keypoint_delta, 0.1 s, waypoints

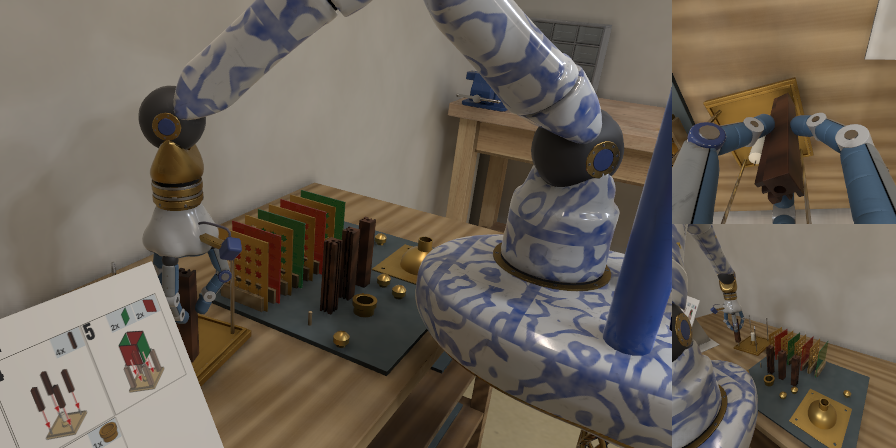R -171 419 683, 2 100 2, -92 3 -38, 19, tips 0 -19 146, 13 8 145, -17 10 146. Base. Camera 542, 2 39 92, 100 -6 0

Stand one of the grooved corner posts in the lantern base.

R501521502486500493514499505t499510495i493497497m512488493 B500499500
